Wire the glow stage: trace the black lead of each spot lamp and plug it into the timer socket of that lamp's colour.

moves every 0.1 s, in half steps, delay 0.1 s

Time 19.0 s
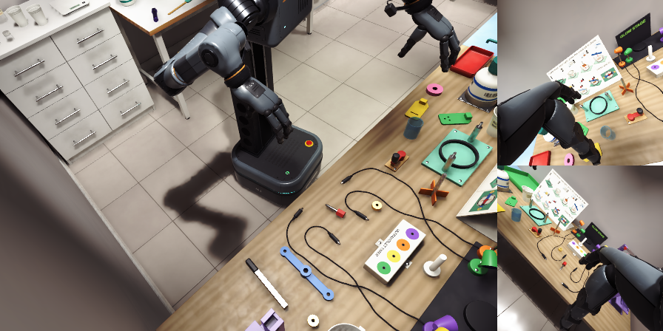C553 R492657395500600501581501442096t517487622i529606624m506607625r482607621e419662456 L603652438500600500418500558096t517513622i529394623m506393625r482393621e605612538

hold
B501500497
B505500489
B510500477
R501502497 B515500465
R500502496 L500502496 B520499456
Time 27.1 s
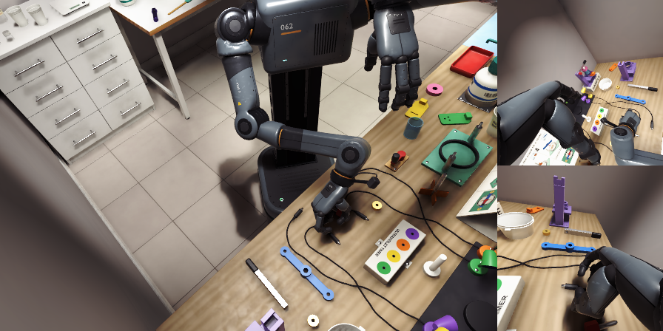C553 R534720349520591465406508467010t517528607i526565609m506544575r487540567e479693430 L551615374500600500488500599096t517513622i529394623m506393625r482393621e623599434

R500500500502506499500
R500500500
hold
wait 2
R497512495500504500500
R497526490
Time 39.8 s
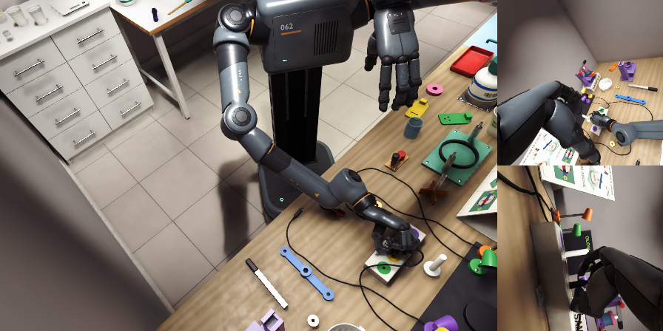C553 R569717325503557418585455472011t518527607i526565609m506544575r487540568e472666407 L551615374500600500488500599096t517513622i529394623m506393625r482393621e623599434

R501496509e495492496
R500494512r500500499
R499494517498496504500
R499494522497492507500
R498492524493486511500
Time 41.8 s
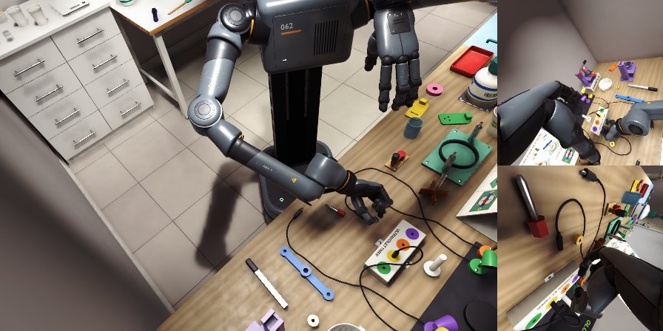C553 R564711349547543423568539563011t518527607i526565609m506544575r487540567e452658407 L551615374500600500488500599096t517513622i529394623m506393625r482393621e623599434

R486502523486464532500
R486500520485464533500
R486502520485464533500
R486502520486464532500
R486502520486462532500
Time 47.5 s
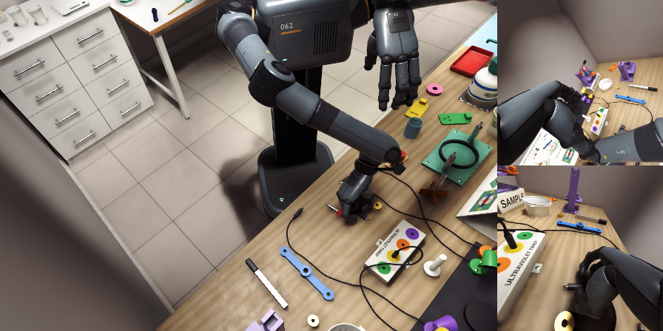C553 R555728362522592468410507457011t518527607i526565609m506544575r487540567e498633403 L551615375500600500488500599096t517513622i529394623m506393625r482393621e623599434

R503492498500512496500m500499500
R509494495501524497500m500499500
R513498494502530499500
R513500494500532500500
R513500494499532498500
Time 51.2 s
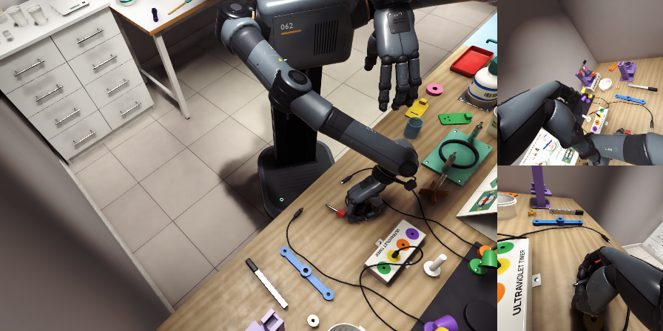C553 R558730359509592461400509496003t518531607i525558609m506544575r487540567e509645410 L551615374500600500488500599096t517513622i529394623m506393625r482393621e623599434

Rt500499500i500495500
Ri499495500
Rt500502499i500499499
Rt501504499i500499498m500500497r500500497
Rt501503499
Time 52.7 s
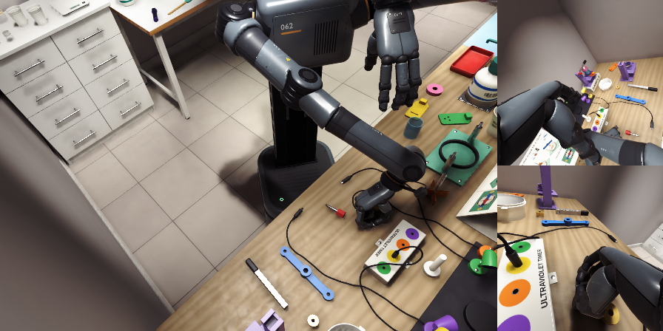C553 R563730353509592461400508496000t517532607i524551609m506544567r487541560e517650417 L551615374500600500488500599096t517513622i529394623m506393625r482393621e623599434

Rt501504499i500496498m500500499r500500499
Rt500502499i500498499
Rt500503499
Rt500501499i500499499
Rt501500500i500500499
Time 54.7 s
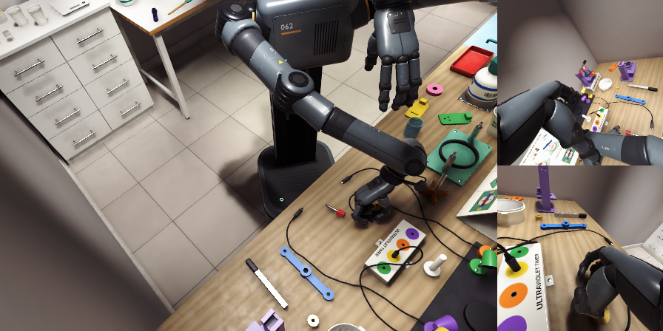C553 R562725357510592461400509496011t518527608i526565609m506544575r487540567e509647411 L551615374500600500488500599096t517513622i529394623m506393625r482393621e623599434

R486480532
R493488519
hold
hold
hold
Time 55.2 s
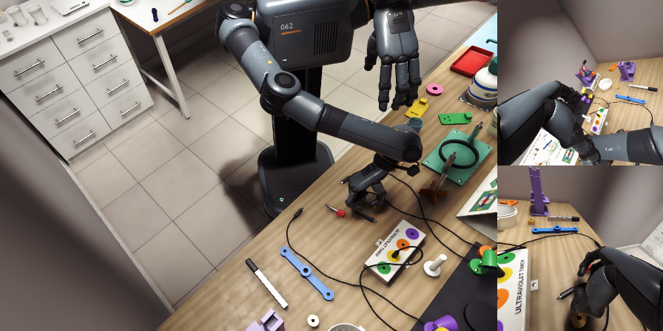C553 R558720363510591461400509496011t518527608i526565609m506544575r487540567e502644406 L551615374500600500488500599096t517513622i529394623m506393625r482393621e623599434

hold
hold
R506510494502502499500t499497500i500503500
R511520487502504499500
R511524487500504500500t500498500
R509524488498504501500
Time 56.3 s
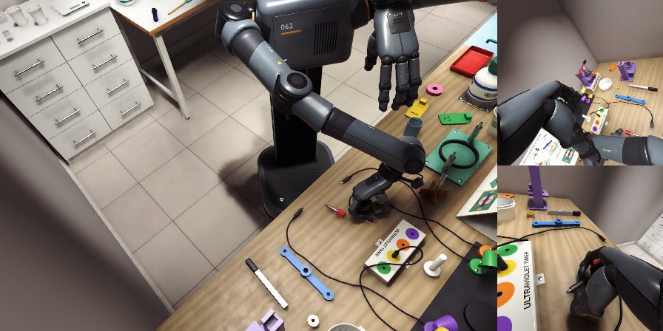C553 R561727360508592461400509500015t517525608i526568609m506544575r487540567e510649412 L551615374500600500488500599096t517513622i529394623m506393625r482393621e623599434

R500502500
R501508502
R501510502
R501510502
R501512502
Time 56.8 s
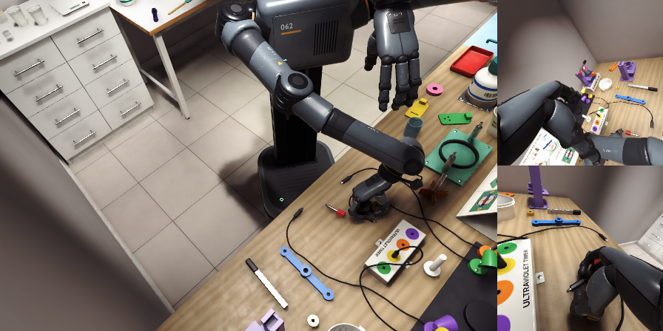C553 R561729360508592461400509500015t517525608i526568609m506544575r487540567e511649412 L551615374500600500488500599096t517513622i529394623m506393625r482393621e623599434

R500512500
R500510500
R500510500
R500510500
R500500500
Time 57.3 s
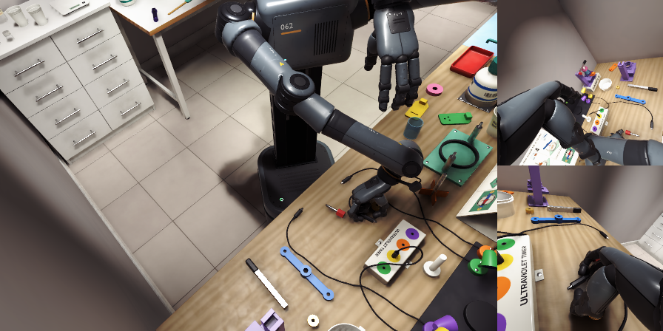C553 R561731360508592461400509500015t517525607i526568608m506544575r487540567e512651413 L551615375500600500488500599096t517513622i529394623m506393625r482393621e623599434

hold
hold
hold
hold
hold
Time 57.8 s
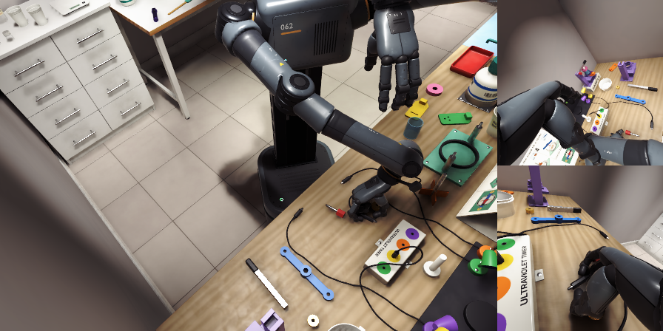C553 R561731360508592461400509500015t518525607i526568609m506544575r487540567e512651413 L551615374500600500488500599096t517513622i529394623m506393625r482393621e623599434

R500500500
R499500498t500501500i500499500
R495500496500498500500t500506498i499494498m500500499r500500498
R491500494500492500500t501512496i499490495m500500497r500500497e478504487
R490500492500484500500t501514495i499488494r500500497e470504481
R490500492500482500500t501507498i500495498m500500497r500500497
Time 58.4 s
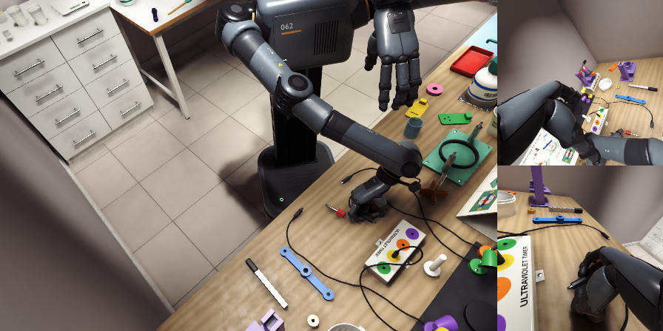C553 R561731359509592462400509497006t518530606i525562607m506544573r487540565e510651412 L551615374500600500488500599096t517513622i529394623m506393625r482393621e623599434

R490498492498480501500t501502501i500498501m500500497r500500497
R492498495498484501500t500499501i500500502m500500497r500500497
Rm500500497r500500497
R500500500t500500501i500499501m500500497r500500497
Rm500500497r500501499
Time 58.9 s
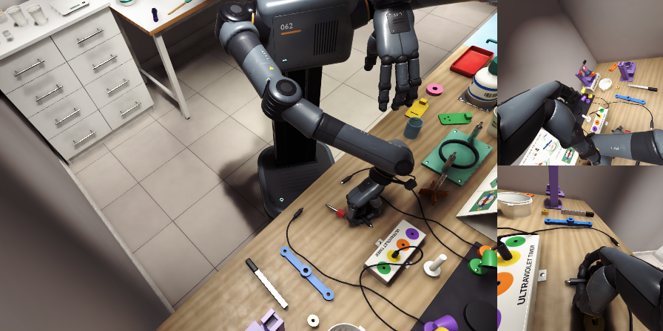C553 R559731358514592463402508483001t518534606i525559607m506544568r487540560e503650408 L551615374500600500488500599096t517513622i529394623m506393625r482393621e623599434

Rm500500499
Rm500500502r500501502
Rm500500503r500500503
R500502500i500500501m500500504r500500503
Rm500500503r500500503
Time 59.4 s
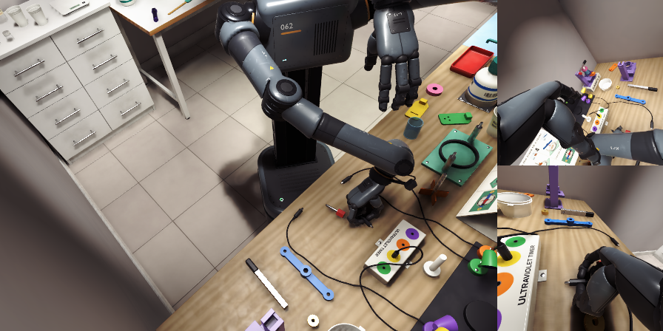C553 R559731357514592463402508483001t517534607i525559608m506544568r487541561e503650408 L551615374500600500488500599096t517513622i529394623m506393625r482393621e623599434

R500504500m500500503
hold
Rt500500501r500499502
Rm500500501
hold
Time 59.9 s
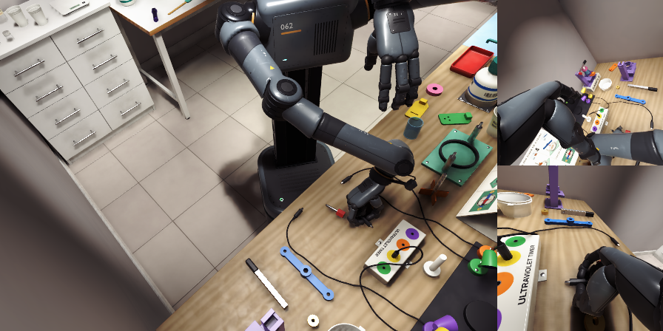C553 R559731357514592463402508484001t518534607i525559609m506544572r487541564e503650408 L551615375500600500488500599096t517513622i529394623m506393625r482393621e623599434

hold
Rt500502500i500498499
Rt500504499i499495498m500500498r500501498
R500502500t501507497i500493496m500500497r500500497
Rm500500497r500500497
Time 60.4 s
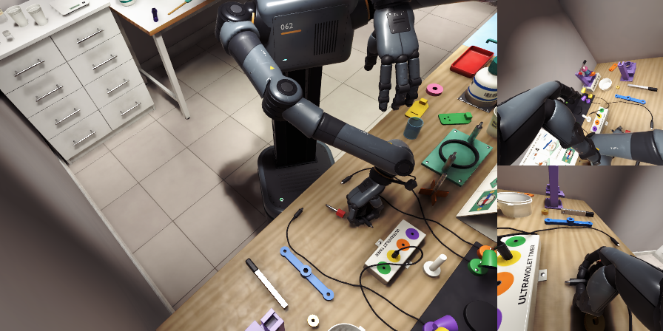C553 R559731357514592463402508484000t518535607i525558608m506544572r487540564e503650408 L551615374500600500488500599096t517513622i529394623m506393625r482393621e623599434

Rm500500497r500500497
Rm500500497r500500497
Rm500500497
Rm500500497r500501497
hold
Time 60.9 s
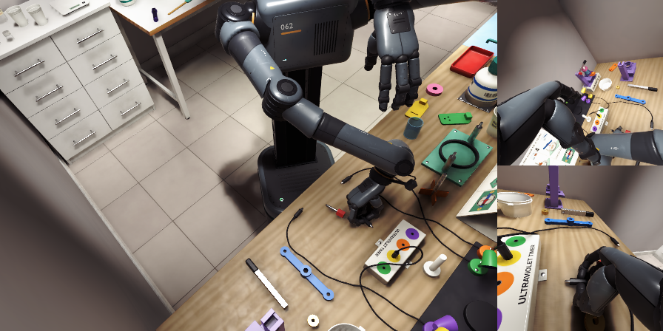C553 R559731357514592463402508484000t517535607i525557607m506544567r487540559e503650408 L551615374500600500488500599096t517513622i529394623m506393625r482393621e623599434

R500496500t501509496i499492496m500501498
R500490500502500499500m500501498r500501499
R499484498
R497478499t502510496i499491496r500501499
R498480501
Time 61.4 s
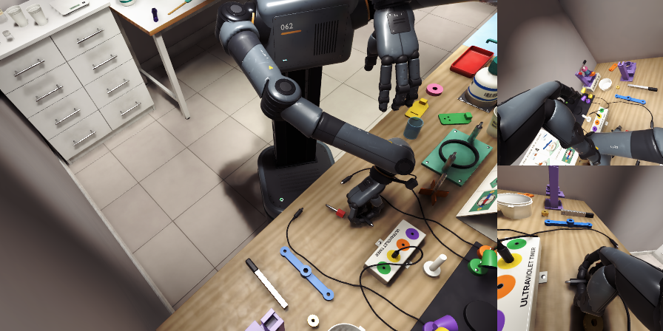C553 R559729357514592463402509484000t516536607i525557608m506545564r487542557e502649407 L551615374500600500488500599096t517513622i529394623m506393625r482393621e623599434

R500488500
hold
hold
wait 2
R500496500
R500494500
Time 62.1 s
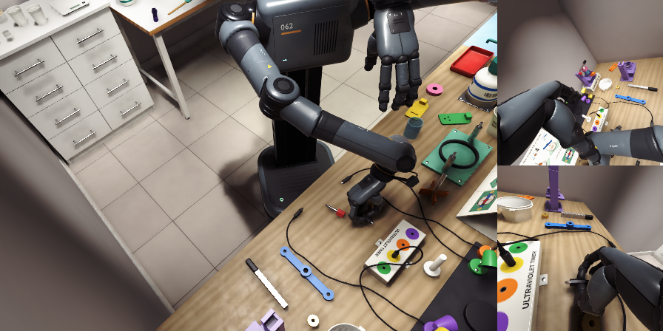C553 R559727357514592463402509484000t516536607i525557608m506545564r486542556e502647407 L551615374500600500488500599096t517513622i529394623m506393625r482393621e623599434

R500488500505500497500
R500484500509502492500
R501478502513506487500
R501474502520510483500
R505472504529510478500
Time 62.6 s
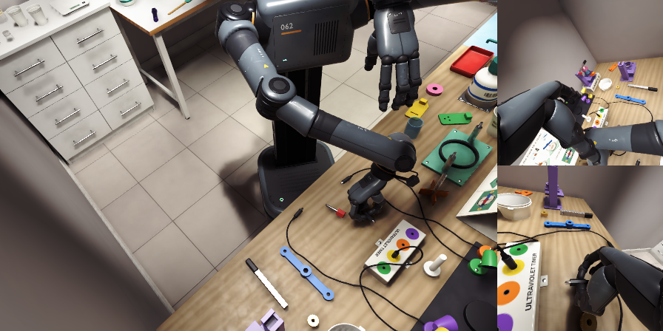C553 R559723358519593469402515486000t516536607i525557608m506545564r486542556e498646405 L551615374500600500488500599096t517513622i529394623m506393625r482393621e623599434

R507474503534512470500
R510474505533512466500
R513474506534512463500
R516474507533512461500
R516476507530512461500
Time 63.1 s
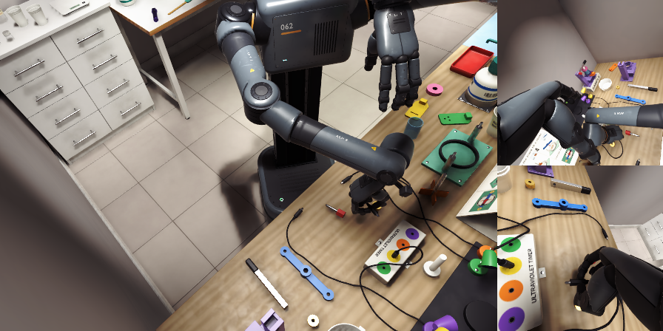C553 R562716360539591491408540503000t516536607i525557608m506545564r486542556e489646402 L551615374500600500488500599096t517513622i529394623m506393625r482393621e623599434

R517478509527510460500
R520480509526510458500
R521480508524510458500
R521482508521510457500
R521484508516512457500
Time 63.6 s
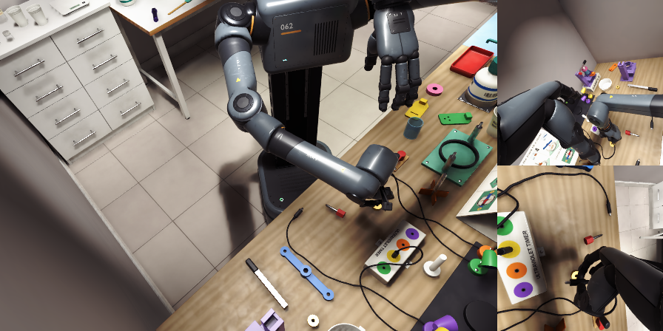C553 R569708362574567508434569529000t516536607i525557608m506545564r486542556e480653402 L551615374500600500488500599096t517513622i529394623m506393625r482393621e623599434

R524484509515512458500
R523484507515512458500
R522488505512514458500
R521490504508516460500
R520490502507516461500
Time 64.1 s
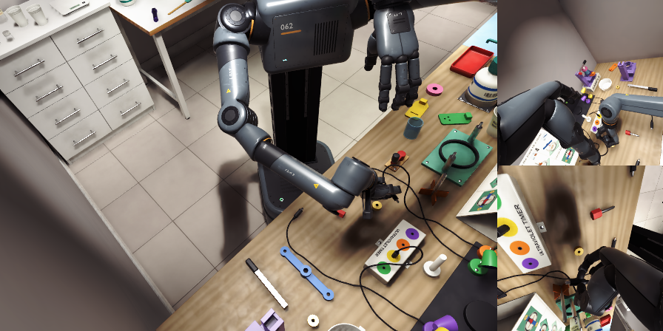C553 R576703364594532505469583546000t516536607i525557608m506545564r486542556e472665407 L551615374500600500488500599096t517513622i529394623m506393625r482393621e623599434

R519490500506518464500
R519490500506520464500e492556537
R520492498504522465500
R517494494504522467500
R514494492503524470500
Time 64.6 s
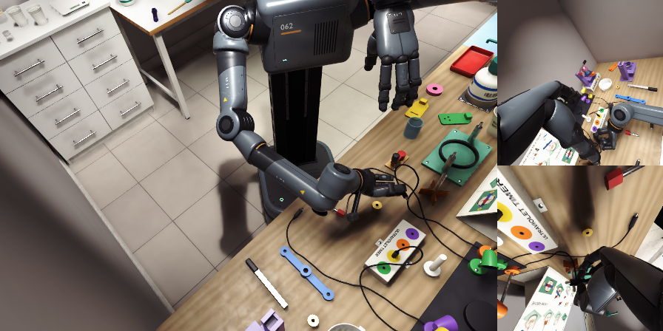C553 R581699363599499488508585553000t516536607i525557608m506545564r486542556e468680416 L551615374500600500488500599096t517513622i529394623m506393625r482393621e623599434

R513496490504526472500
R512498488505526474500
R510498485503528475500
R507500484504530476500e507530535
R505500481508530479500e508524533
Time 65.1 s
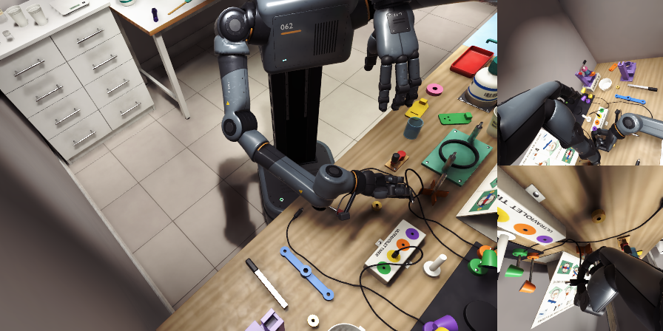C553 R584697359590475464542576549000t516536607i525557608m506545564r486542556e470691427 L551615374500600500488500599096t517513622i529394623m506393625r482393621e623599434

R504502479509530480500e516526535
R503502477512532481500
R500502477513532483500
R499502475515532482500
R498504473517532482500
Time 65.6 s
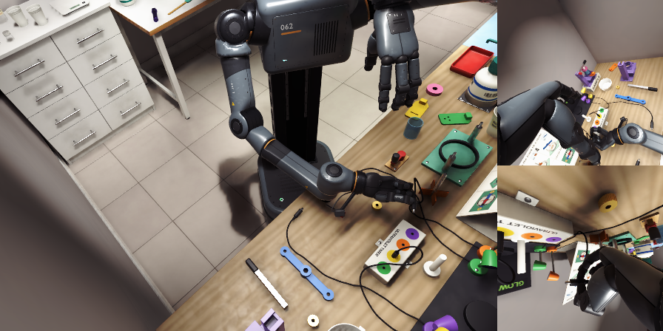C553 R584697351569465437568562540000t516536607i525557608m506545564r486542556e475697436 L551615374500600500488500599096t517513622i529394623m506393625r482393621e623599434

R498506473519532486500
R496508474521532485500
R496508474523530484500e525502515
R495508473527530483500e517496501
R495508473530530484500
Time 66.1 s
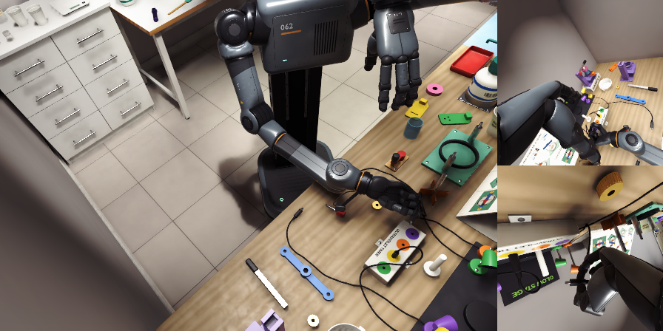C553 R582699343542471414586544527000t516536607i525557608m506545564r486542556e483700443 L551615374500600500488500599096t517513622i529394623m506393625r482393621e623599434

R495510473532528483500
R494510475532526483500
R496512479533524480500e507490481
R496512481536524478500e496484467
R495510480538522477500e487480459
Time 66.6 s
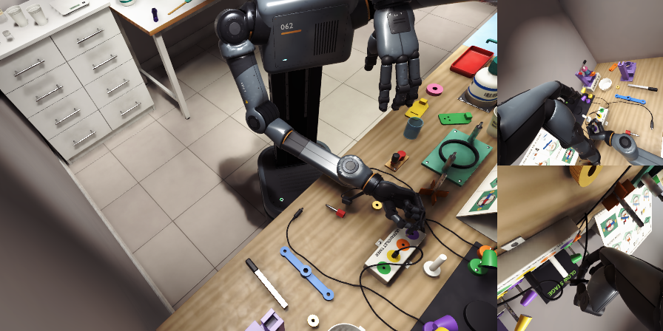C553 R580703336515494401597522513000t516536607i525557608m506545564r486542556e488698441 L551615374500600500488500599096t517513622i529394623m506393625r482393621e623599434

R497510483537520476500e490478460
R496512486537518473500
R497510490539516472500
R498508492538514470500e503488486
R499506494535514469500e501490486
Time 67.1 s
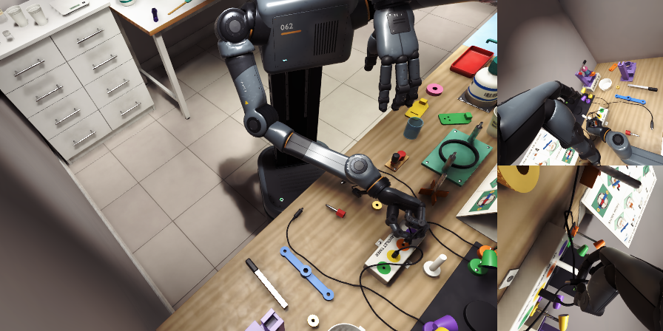C553 R578707331499528404600496497000t516536607i525557608m506545564r486542556e487693433 L551615374500600500488500599096t517513622i529394623m506393625r482393621e623599434

R496506493532512471500
R499504494526508473500
R501504497520506476500e501498497
R499504498517504482500
R499502498510502489500e494496494
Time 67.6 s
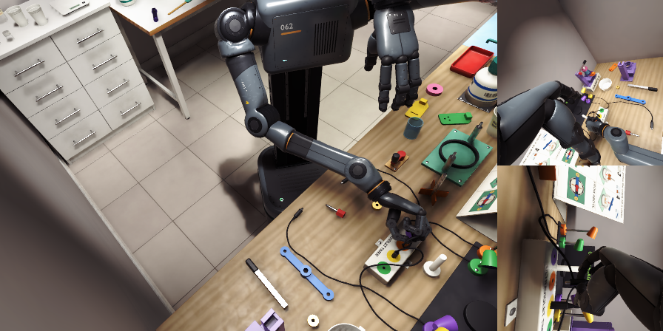C553 R578710330501552415595474484000t516536607i525557608m506545564r486542556e487692431 L551615374500600500488500599096t517513622i529394623m506393625r482393621e623599434

R499502498505502492500
hold
hold
hold
R500510500
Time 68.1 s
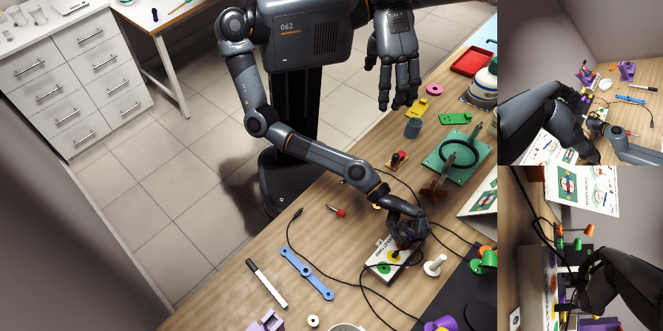C553 R578711330503558419592467480000t516536607i525557608m506545564r486542556e487692431 L551615374500600500488500599096t517513622i529394623m506393625r482393621e623599434

R500520500
R501522502e505502504
R502518503
R499514503e496500498
R499510503e494498494
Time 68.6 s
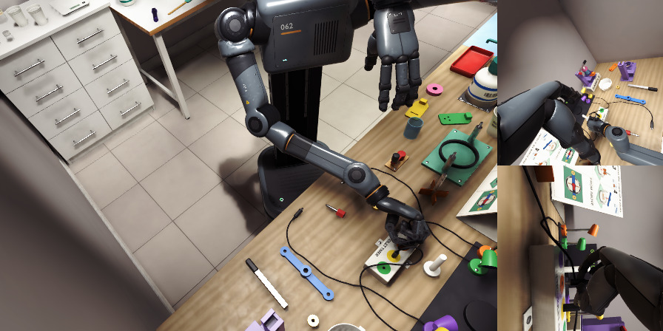C553 R578715330503558419592467480000t516536607i525557608m506545564r486542556e488692432 L551615374500600500488500599096t517513622i529394623m506393625r482393621e623599434

R498508501
R499508503
R497508507
R495508510
R495508510
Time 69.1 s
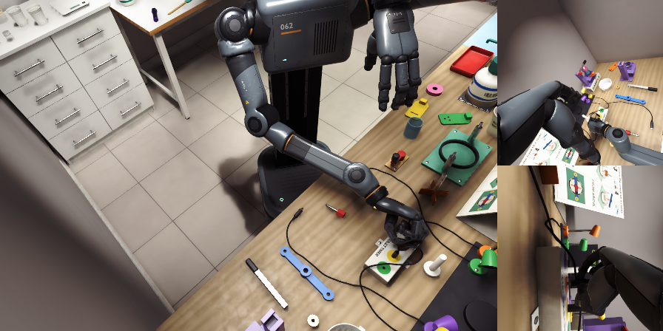C553 R578716331504558418592467481000t515536607i525557608m506545564r486542556e487692432 L551615374500600500488500599096t517513622i529394623m506393625r482393621e623599434

R495508510
Rt504510495i499490495
hold
hold
R498506501t505513494i499487493r500500501
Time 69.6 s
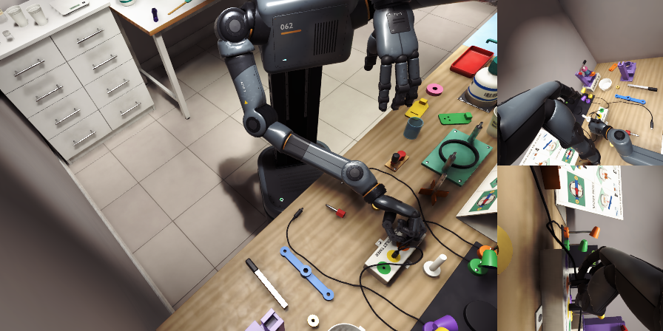C553 R577717333504558418592467481000t514536607i525557609m506545564r486542556e486693433 L551615374500600500488500599096t517513622i529394623m506393625r482393621e623599434

Rt507520488i499481487m500500501e482492483
Rt507523486i498478484e468482463
R498506501503500501500t508524485e464474456
Ri498477483m500500499e467468457
Re470462455
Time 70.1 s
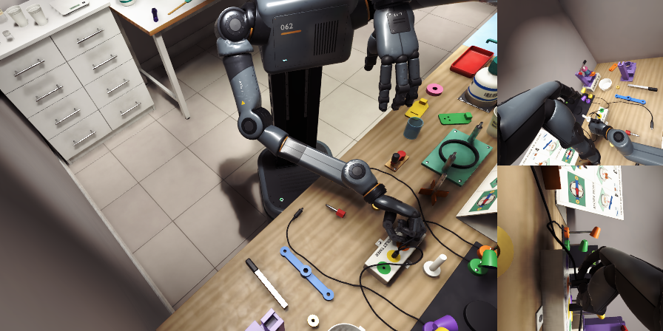C553 R578717333503558418592467480000t512539607i525557609m506545564r486542557e481690427 L551615374500600500488500599096t517513622i529394623m506393625r482393621e623599434

Rr500500499e472458454
R497506502e478454455
Re481450458
R494506501502500496500e484462470
R491510501501500490500e487492494
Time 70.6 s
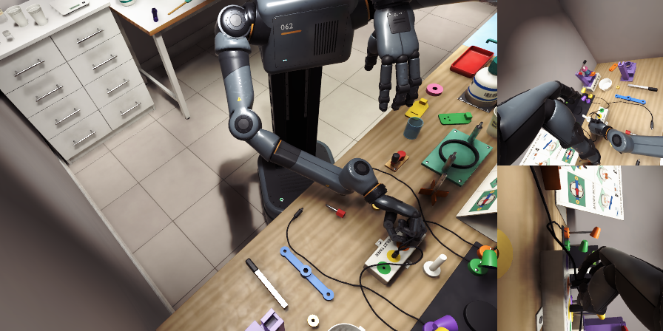C553 R578717333504558418592467480000t512539607i525557609m506545564r486542556e475678415 L551615374500600500488500599096t517513622i529394623m506393625r482393621e623599434

R489514502501500486500
R489518502502500487500
R489522502502500492500
R491524501502500492500
R490530499501500495500
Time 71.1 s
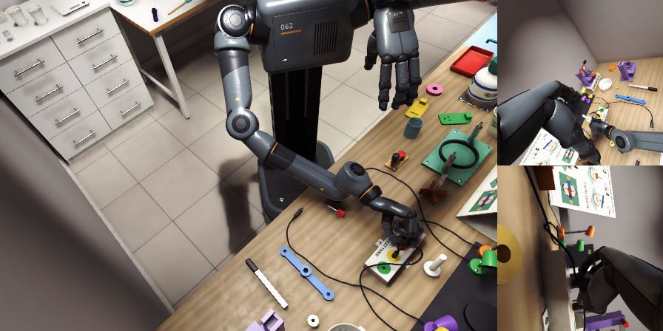C553 R577717333510556418588457481000t512540607i525557610m506545563r486542556e474680416 L551615375500600500488500599096t517513622i529394623m506393625r482393621e623599434

R489532502
R491532501
R491532501t510521486i498475482
R489532502
hold
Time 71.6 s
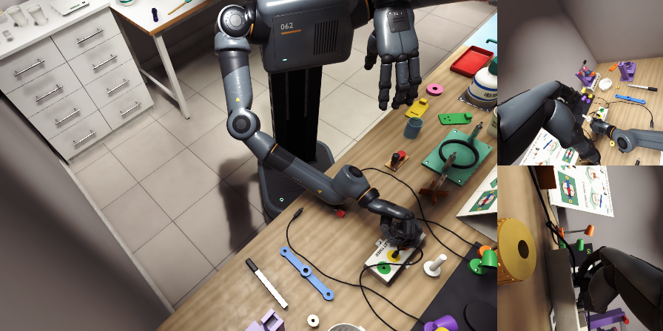C553 R577719333512555418586453481000t511541606i525558610m506545563r486542556e474681417 L551615375500600500488500599096t517513622i529394623m506393625r482393621e623599434

hold
R496518500
R499504498t510517489i498477484r500501500
R501496497t510514492i499480487
R502490499t509512493i499483489
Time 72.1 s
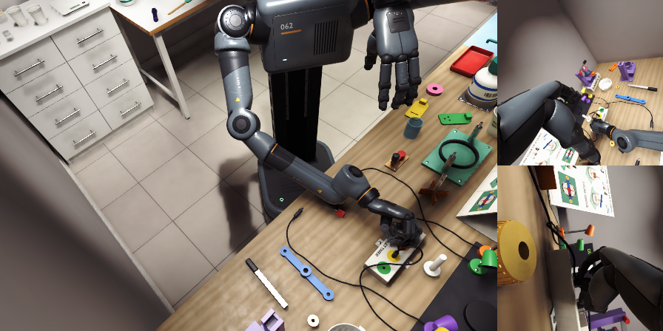C553 R577719333511556418586454480000t510541606i525558610m506545563r486543556e474681417 L551615375500600500488500599096t517513622i529394623m506393625r482393621e623599434

R502490499t509511494i499485491
Rt508510495i499486492
Rt507510495i499487493
Ri499488493
R498500501t506510495i499489493
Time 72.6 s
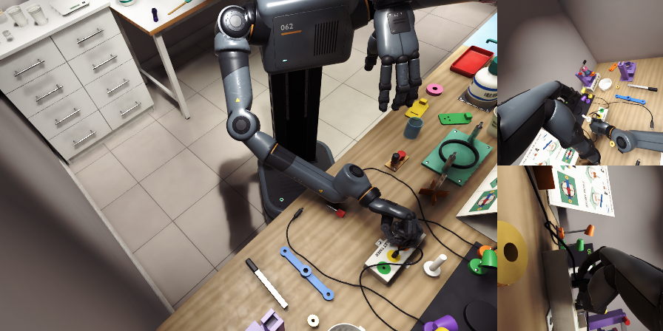C553 R577718333511557418587455480000t512539608i525556610m506545563r486543556e474681417 L551615374500600500488500599096t517513622i529394623m506393625r482393621e623599434

hold
hold
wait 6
Rt506508496i499491494m500500501r500499501
Rt505500498i500499496m500499505r500499505
Rt504492500i501506498m500499507r500498509
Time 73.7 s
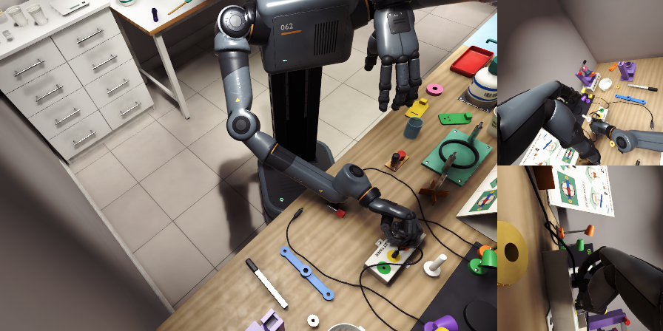C553 R577718333511557418587455480000t512538608i525556610m506545563r486543556e474681417 L551615374500600500488500599096t517513622i529394623m506393625r482393621e623599434

Rt503490501i501508499m500498508r500499507
Rt503490502i501508500m500500507r500499507
Rt502495500r500499506
Ri500501500
Rr500500503
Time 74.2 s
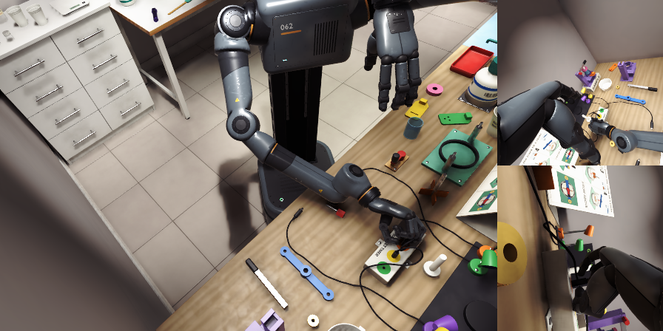C553 R577718333511557418587454480010t516528608i526566609m506544574r487540567e474681417 L551615374500600500488500599096t517513622i529394623m506393625r482393621e623599434

R500498507m500500501
R499490517r500501500
R492484529505502497500t501499500r500501499
R479480538511508495500r500500498
R462484542522516494500t500501500r500500498
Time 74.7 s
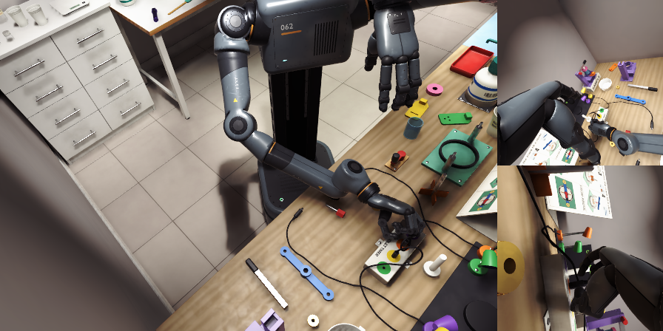C553 R576716336511558419586454479011t518527608i526565609m506544575r487540569e471682417 L551615374500600500488500599096t517513622i529394623m506393625r482393621e623599434

R448492534532522490500
R435498523536522490500r500500499e445494503
R422502517537522492500e439488504
R412502513537524492500e435486509
R407502512536522490500e432484511
